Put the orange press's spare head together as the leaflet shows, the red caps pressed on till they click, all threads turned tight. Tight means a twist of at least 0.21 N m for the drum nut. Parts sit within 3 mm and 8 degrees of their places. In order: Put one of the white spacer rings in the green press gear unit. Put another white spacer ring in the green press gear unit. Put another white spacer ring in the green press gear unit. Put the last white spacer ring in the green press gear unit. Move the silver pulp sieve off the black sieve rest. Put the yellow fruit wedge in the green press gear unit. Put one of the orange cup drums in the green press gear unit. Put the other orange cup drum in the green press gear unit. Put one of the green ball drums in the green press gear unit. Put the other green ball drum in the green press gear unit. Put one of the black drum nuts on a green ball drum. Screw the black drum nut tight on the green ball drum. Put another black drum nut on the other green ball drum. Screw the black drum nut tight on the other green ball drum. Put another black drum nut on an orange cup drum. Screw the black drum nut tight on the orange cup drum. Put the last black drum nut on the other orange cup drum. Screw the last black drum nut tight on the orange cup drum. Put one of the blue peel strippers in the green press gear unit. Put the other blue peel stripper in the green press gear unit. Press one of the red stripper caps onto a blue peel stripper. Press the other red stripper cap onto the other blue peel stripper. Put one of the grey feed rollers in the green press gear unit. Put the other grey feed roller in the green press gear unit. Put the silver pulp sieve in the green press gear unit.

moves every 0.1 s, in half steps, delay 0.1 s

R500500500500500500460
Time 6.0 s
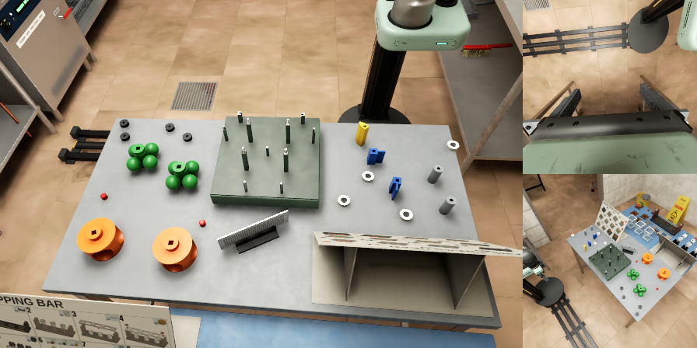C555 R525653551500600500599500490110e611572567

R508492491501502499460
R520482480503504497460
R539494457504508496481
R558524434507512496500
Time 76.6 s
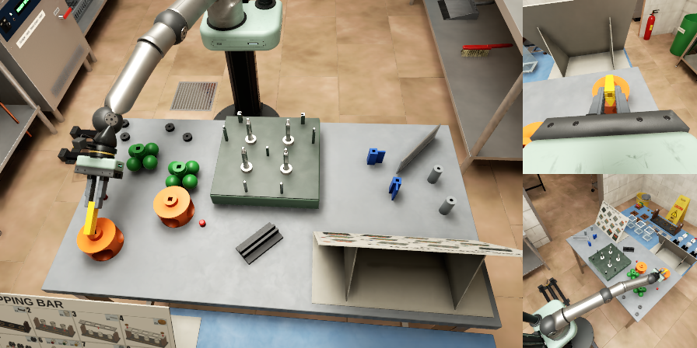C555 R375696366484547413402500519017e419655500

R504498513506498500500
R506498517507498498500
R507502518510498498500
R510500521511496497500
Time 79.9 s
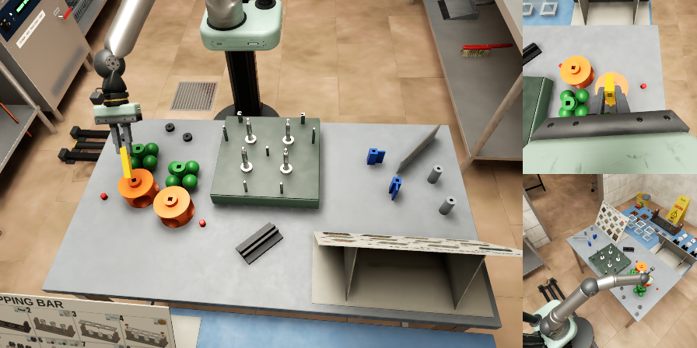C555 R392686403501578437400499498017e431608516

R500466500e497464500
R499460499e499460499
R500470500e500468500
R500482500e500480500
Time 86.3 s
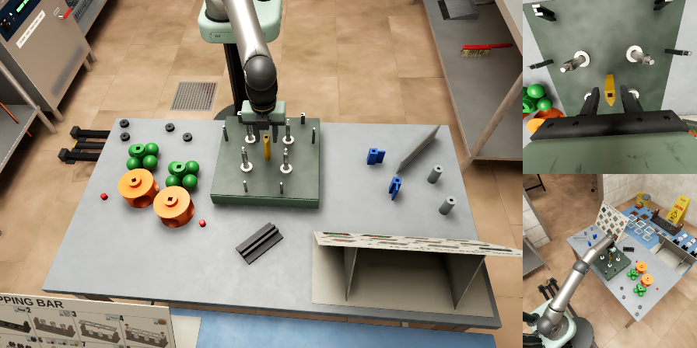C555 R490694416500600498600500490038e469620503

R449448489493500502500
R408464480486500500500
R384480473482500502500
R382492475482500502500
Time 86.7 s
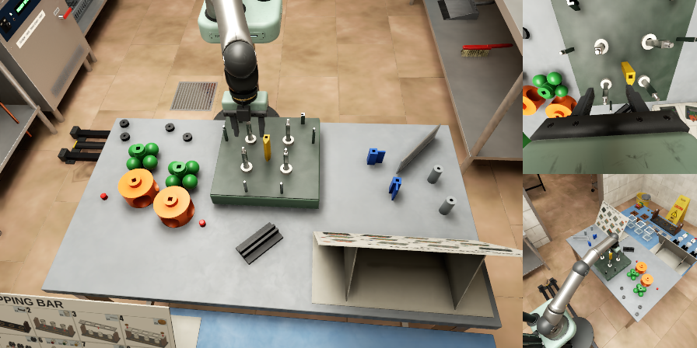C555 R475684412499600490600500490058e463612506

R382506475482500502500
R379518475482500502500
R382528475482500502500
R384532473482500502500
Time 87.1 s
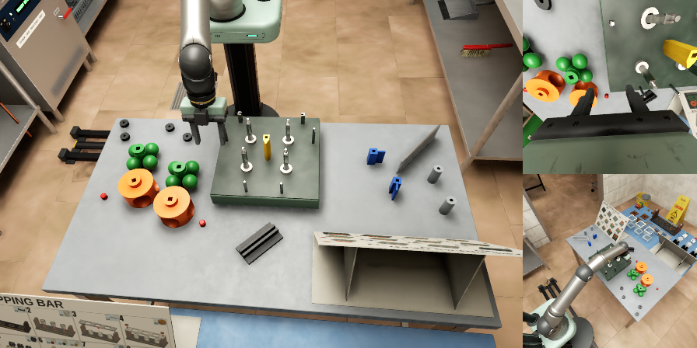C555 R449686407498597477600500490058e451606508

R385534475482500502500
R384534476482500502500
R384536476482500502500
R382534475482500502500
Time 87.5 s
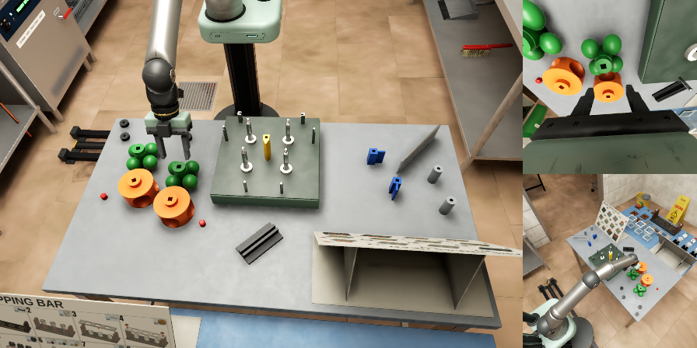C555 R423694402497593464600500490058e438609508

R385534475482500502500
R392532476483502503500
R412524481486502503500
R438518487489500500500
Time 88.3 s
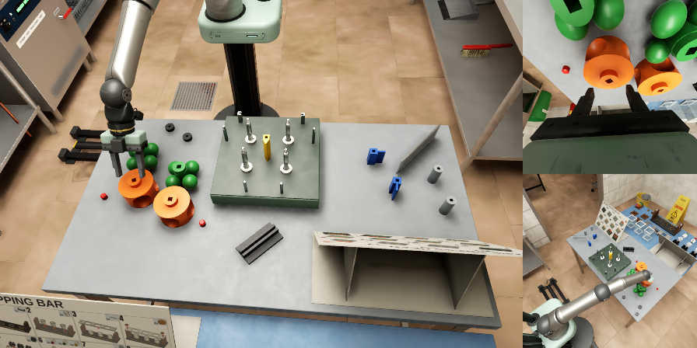C555 R392703395495586449600500490058e418621507

R500500500
hold
hold
hold
R500514500
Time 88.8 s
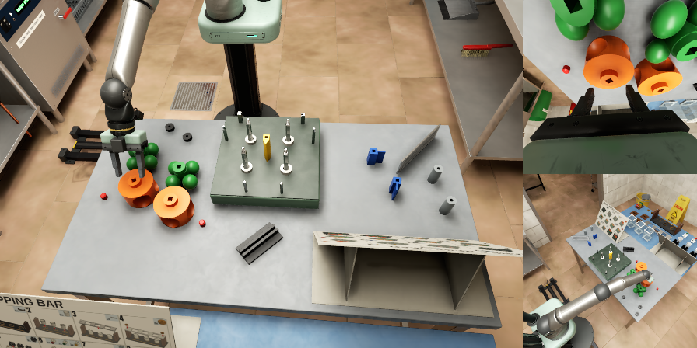C555 R392703395495586449599500490058e418621507

R500526500
R500530500
R499526501
R499520501
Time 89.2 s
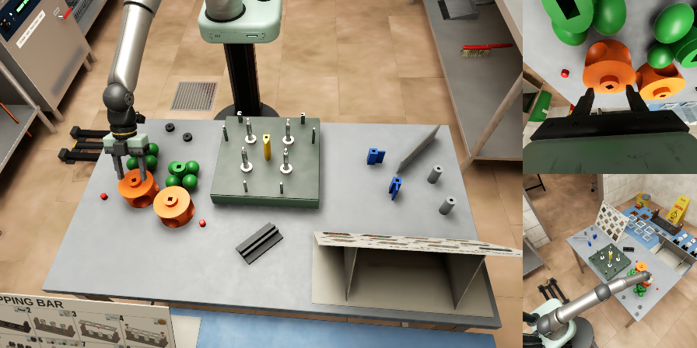C555 R392708396495586449599500490058e417623506

R500512500500500500468
hold
hold
hold
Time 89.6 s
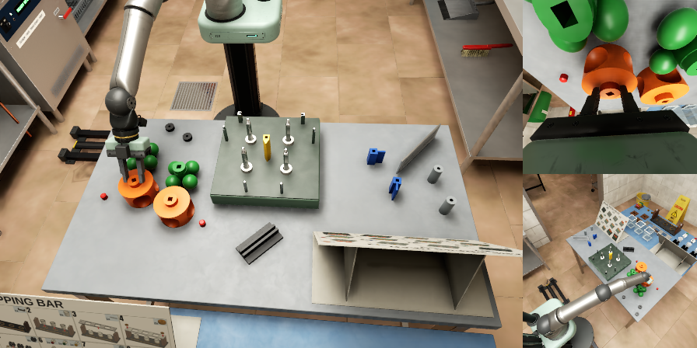C555 R392710396495586449600500490037e417624506

hold
hold
R499472499
R501442499
R516412501500502500500
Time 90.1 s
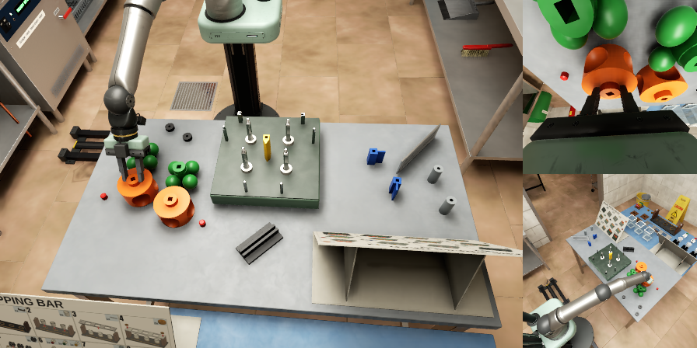C555 R392706395495586449599500490037e417623506

R534402505500506500500
R568414508500512500500
R596438510500516500500
R610452510500518500500
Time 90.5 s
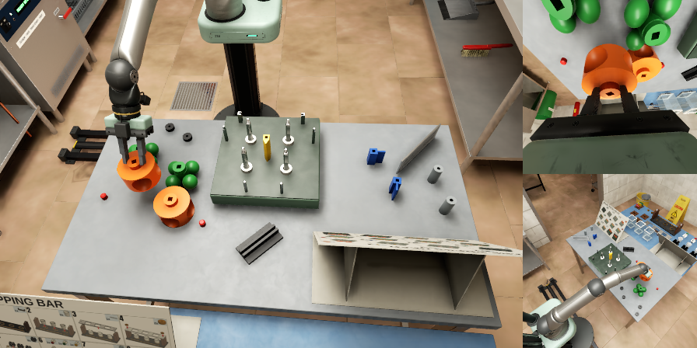C555 R403688397492586449599500483037e425611510

R610452510500520500500
R610452513500520500500
R612454511500518500500
R609454511500518500500
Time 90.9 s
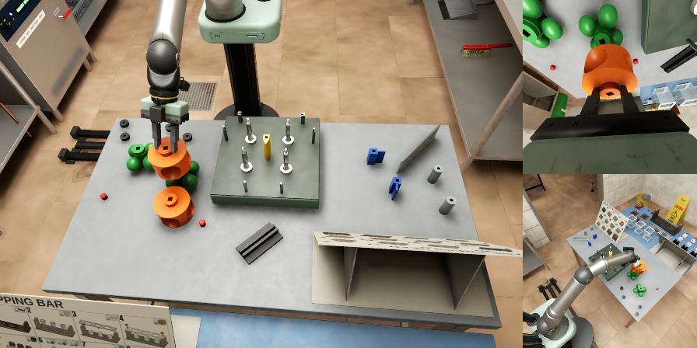C555 R430676399483586451595500467037e450599514

R609456511500520500500
R610456513499520501500
R613460513499518501500
R615470511500518500500
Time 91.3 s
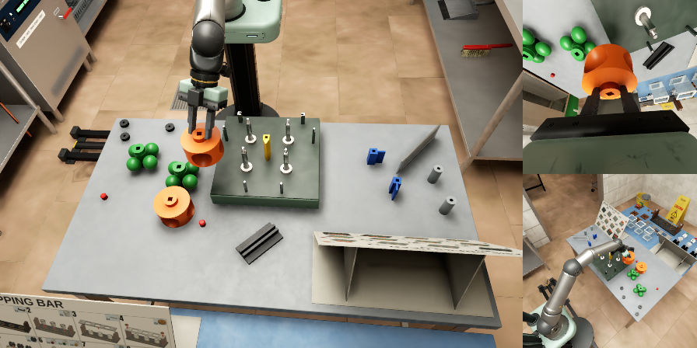C555 R455667402476585454589500454037e468597517

R606484511500518500500
R579504507500514500500
R548518505500508500500
R521518501500504500500
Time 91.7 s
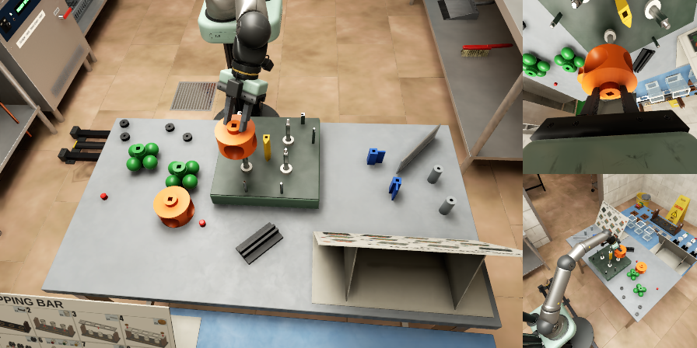C555 R473667403471586457583500444037e479601517

R510506501
hold
hold
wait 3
R501510501
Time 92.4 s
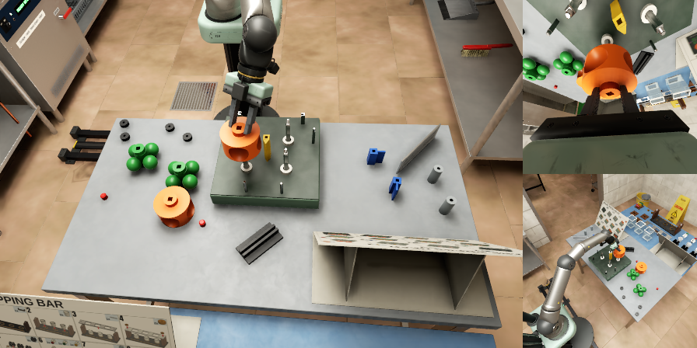C555 R474668403471586457583500444037e479602517

R501522501
R501528501
R501526501
R500524503
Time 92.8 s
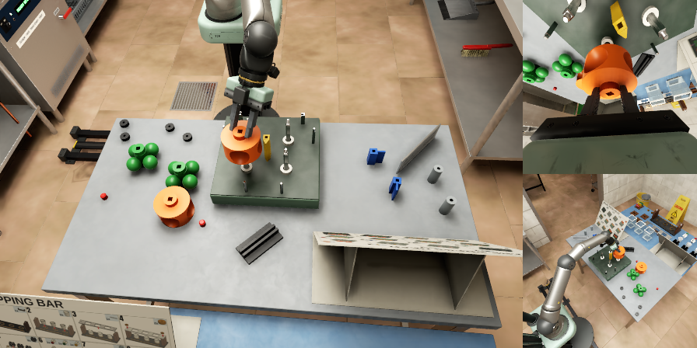C555 R474673403471586457583500444037e480603516

R500520500
R500512500
hold
hold
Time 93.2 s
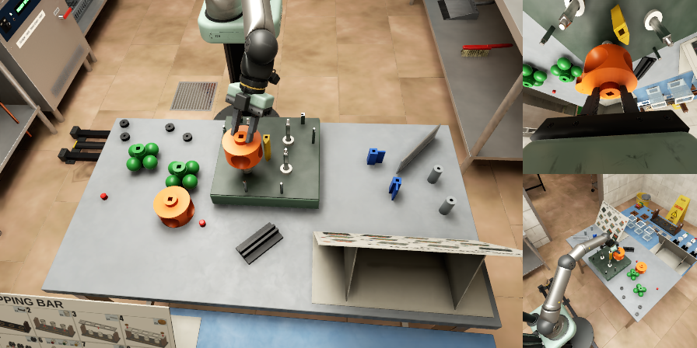C555 R474677403471586457583500444037e481604516

hold
R500518500
R500540500
R500554500
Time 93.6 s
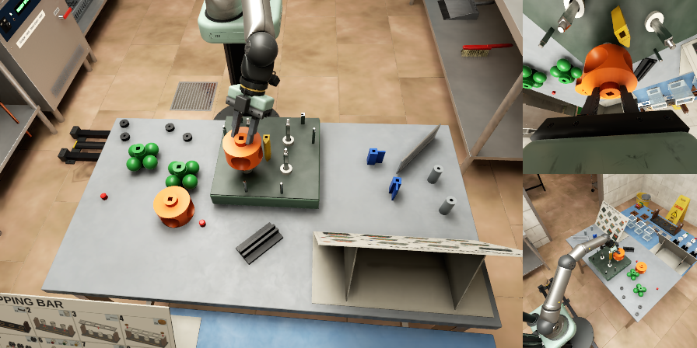C555 R474681403471586457583500444037e481606515

R500554500
R499546501
R500532500
R501512501
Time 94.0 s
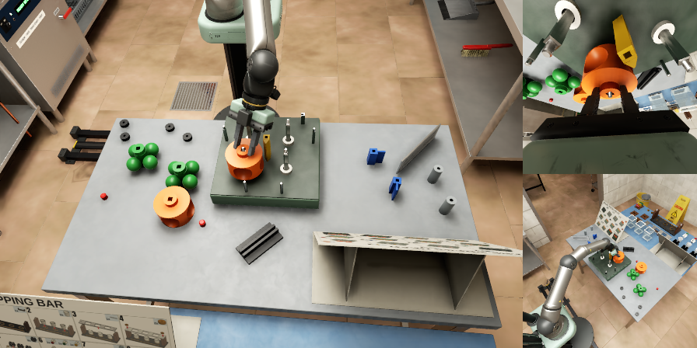C555 R474691403471586457583500444037e483609513

R500502500
hold
hold
R500502500500500500521
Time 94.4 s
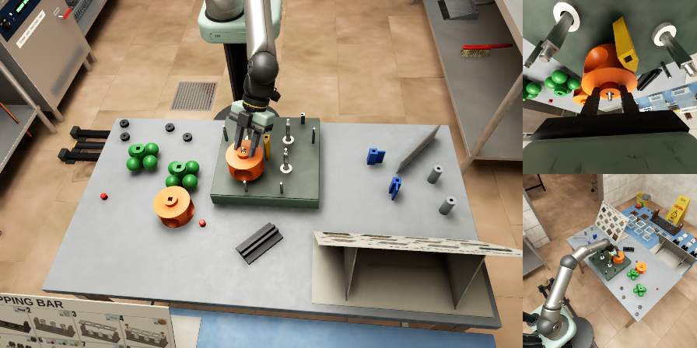C555 R474692403471586457583500444037e483610513

hold
hold
hold
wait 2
R499470501
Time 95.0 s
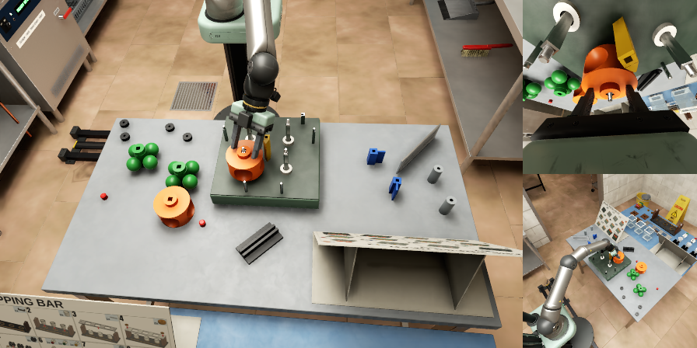C555 R474692403471586457583500444058e483610513

R490442496500498500500
R454450478497488500500
R416480457497478500500
R395516448496472501500
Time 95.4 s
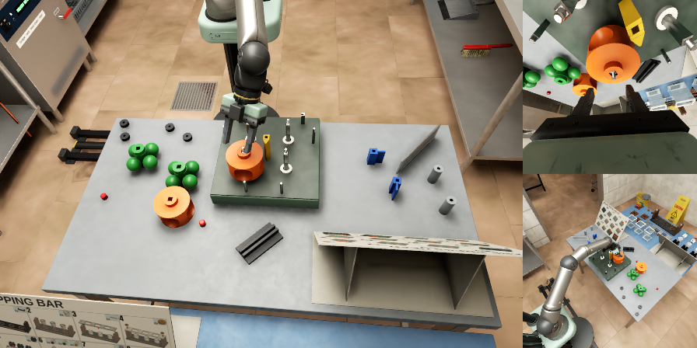C555 R464683399475585454588500452058e474606512

R395538448493472502500
R396550449493472502500
R395552448493470502500
R395552448493472502500
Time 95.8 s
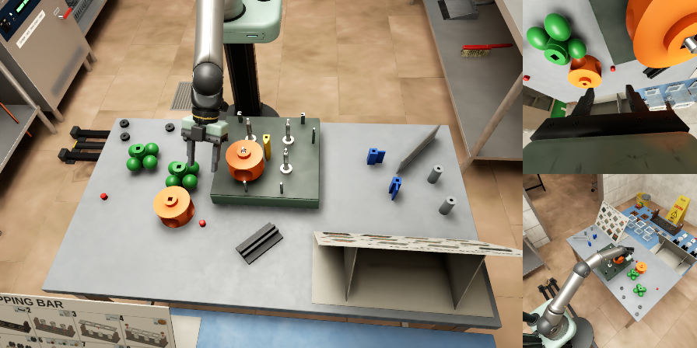C555 R441693388485582446596500472058e454613504

R399550449493474502500
R417542459494476503500
R439530471496482501500
R469516483497490500500
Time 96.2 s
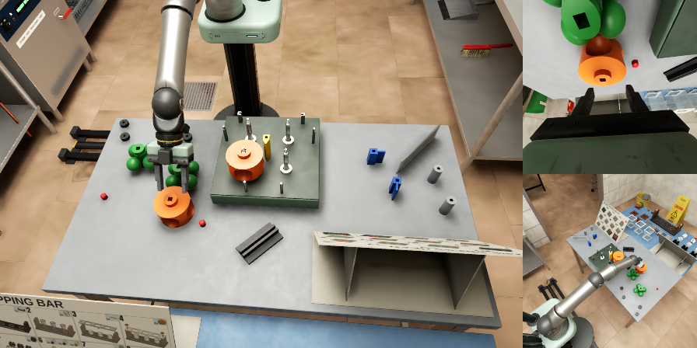C555 R422702379493580441599500489058e436628500

R489506495
hold
R500500500
hold
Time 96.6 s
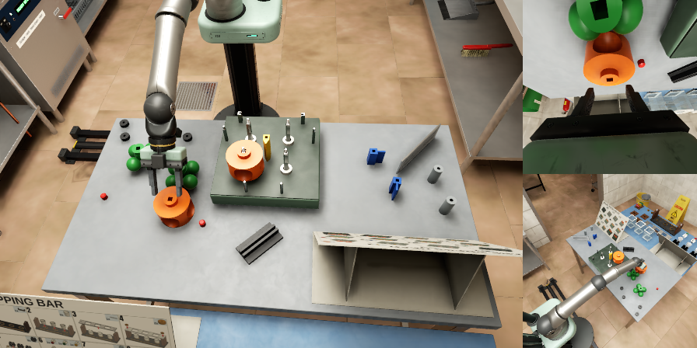C555 R421702378494580440600500490058e435630499

hold
hold
R500512500
R501524499
R501530499
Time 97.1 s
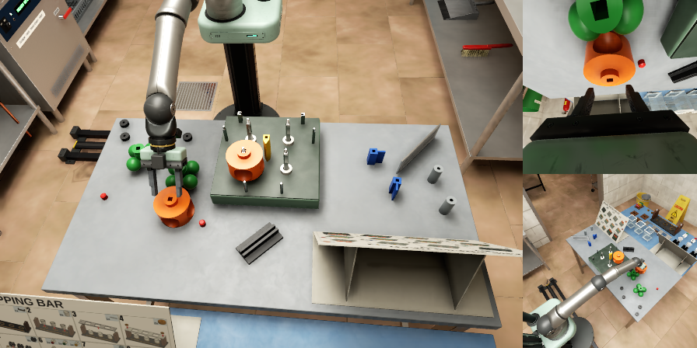C555 R421703378494580440600500490058e435630499

R500528500
R500520500
R499510499500500500468
hold
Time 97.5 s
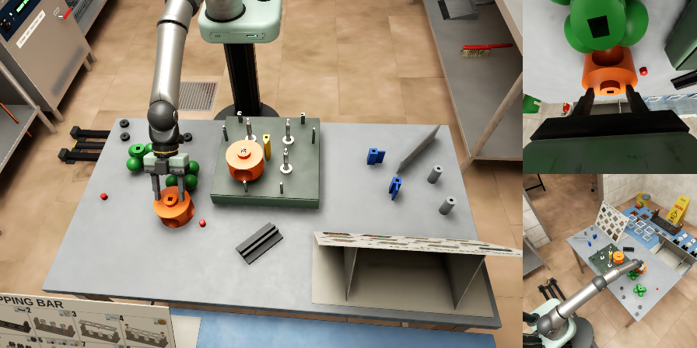C555 R421709378494580440600500490058e435633498

hold
hold
hold
hold
R500472500
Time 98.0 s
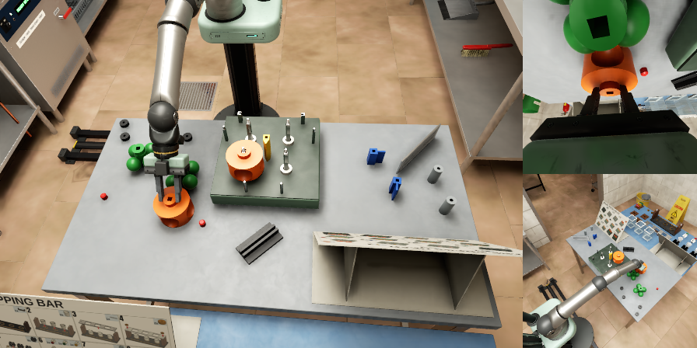C555 R421710378494580440600500490037e435634498

R501440501
R513406504
R530394509
R561400518
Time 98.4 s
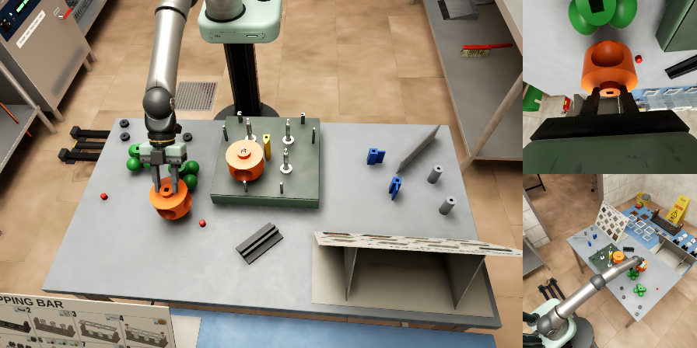C555 R423695378494580440599500490037e435627500

R588418524
R599428527
R602430527
R604434528
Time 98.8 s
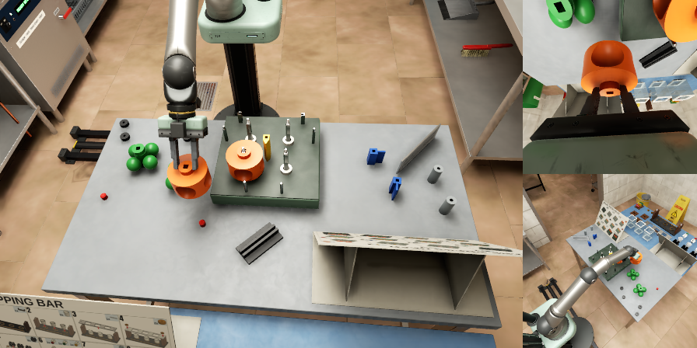C555 R442677383494580440600500490037e446611506

R608442530
R614456532
R615470534e557472527
R618482534
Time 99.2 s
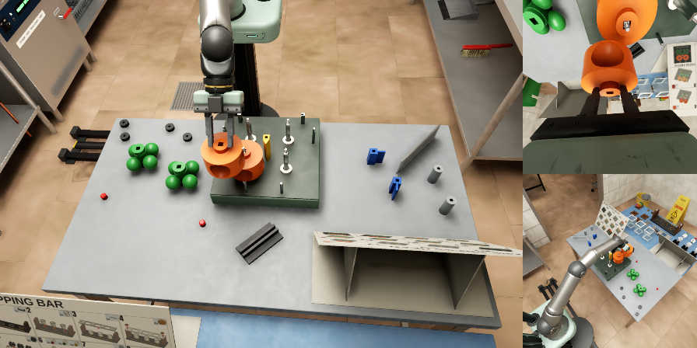C555 R470665391494580440599500490037e462599514

R621490534
R621494534
R612496531
R582508524
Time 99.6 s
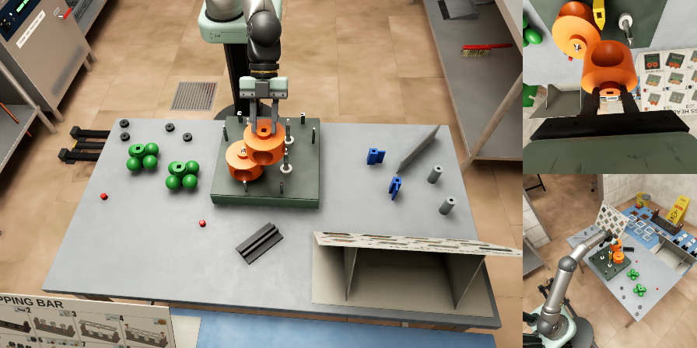C555 R496664398494580440599500490037e476598519

R553522515
R523518505
R507506501
R501500501
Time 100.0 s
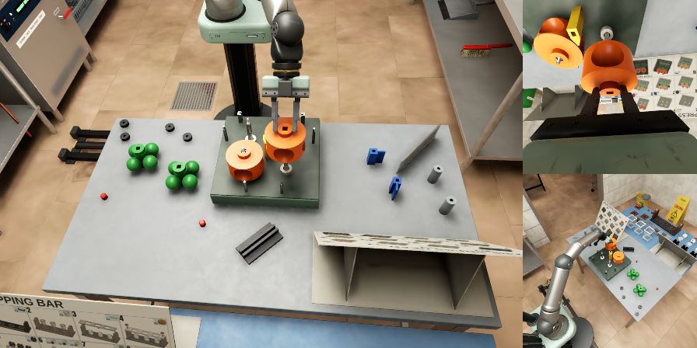C555 R503667400494580440599500490037e481599519

hold
hold
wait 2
R500506500
R500512503
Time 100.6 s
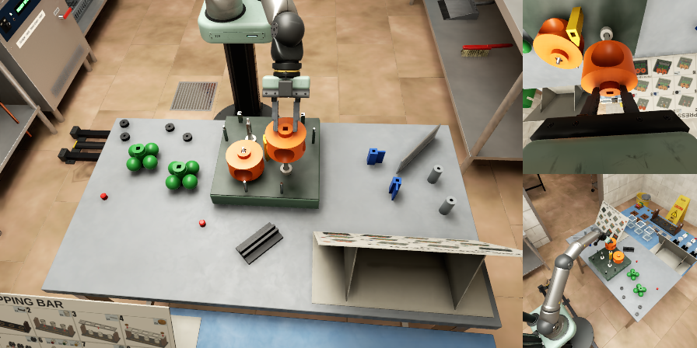C555 R503668400494580440600500490037e481599519

R500520503
R500524500
R500524500
R500516500
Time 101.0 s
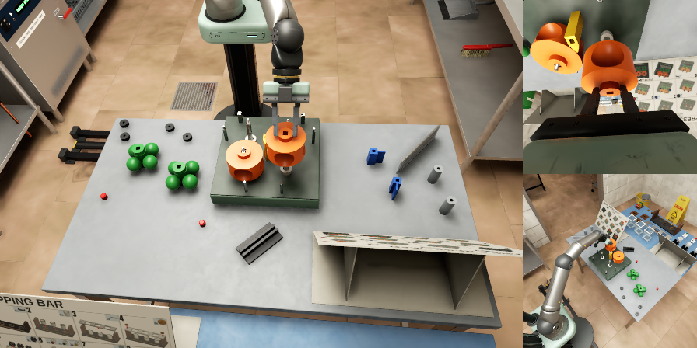C555 R503674400494580440600500490037e482601518

R501512501
R501514501
R500510500
hold
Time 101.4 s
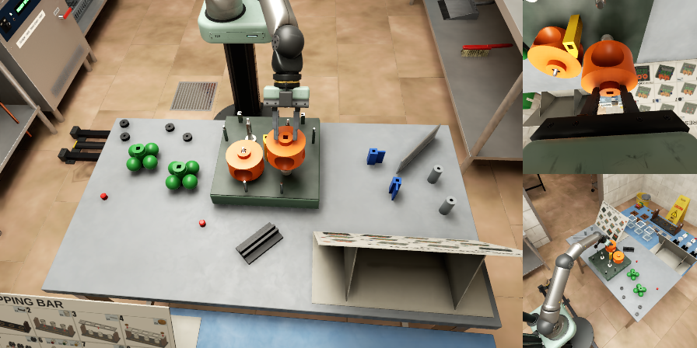C555 R503676400494580440600501490037e482602518

hold
hold
R500518500
R500540500
R500556500
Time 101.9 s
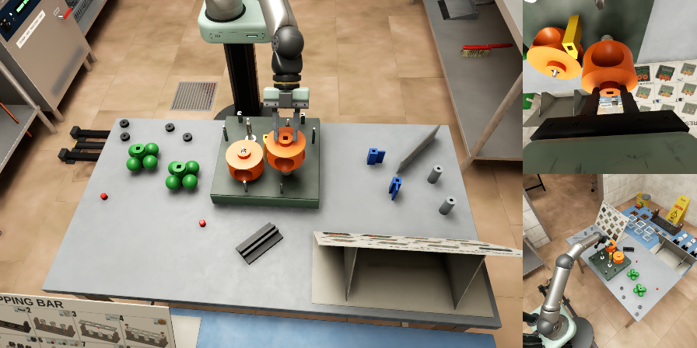C555 R503679400494580440600500490037e483604517

R501554501
R501546501
R500532500
R501516501
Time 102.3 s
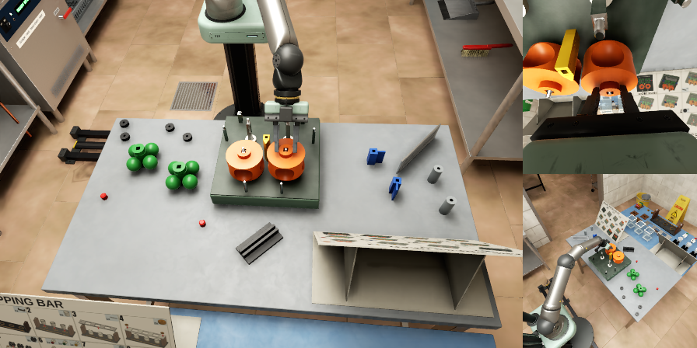C555 R503690400494580440599501490037e485608515

hold
hold
R500502500500500500521
hold
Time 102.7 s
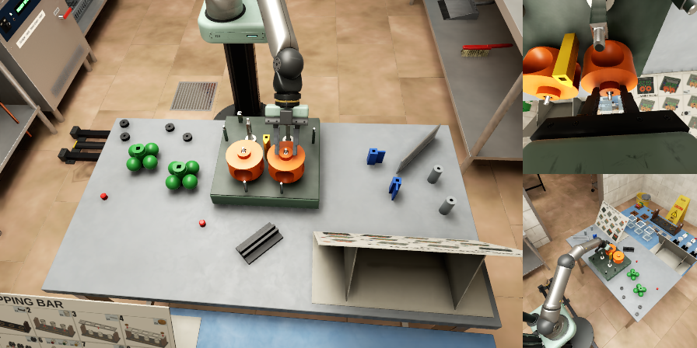C555 R503691400493580440599501490037e485608515

hold
hold
hold
hold
R500472500
